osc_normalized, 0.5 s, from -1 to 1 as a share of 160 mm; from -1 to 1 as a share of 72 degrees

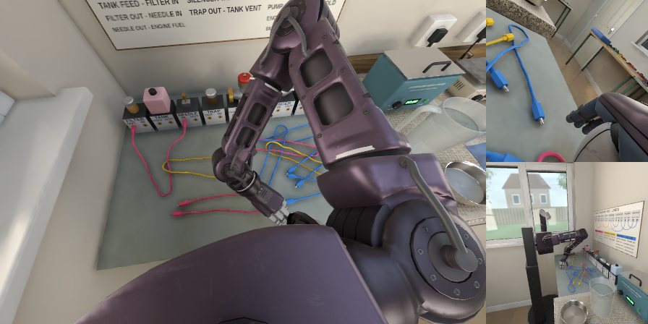R 204 -140 27, -7 -14 -99, -79 -59 14, 81, tips 12 -10 103, 17 85 105, 3 88 105, -11 87 103, -24 85 87. Base. Head -19 62. Camera 111 -23 522, 44 -15 -88, -33 -94 0

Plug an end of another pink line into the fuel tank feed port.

[-0.003, -0.004, 0.339, 0.000, 0.000, 0.000, -1.00, 0.000, 0.000, 0.000, 0.000, 0.000, 0.000, 0.000, 0.000, 0.000, 0.000, 0.000, 0.000, 0.000, 0.006, 0.001, 0.000, 0.000, 0.000, 0.000, 0.000]
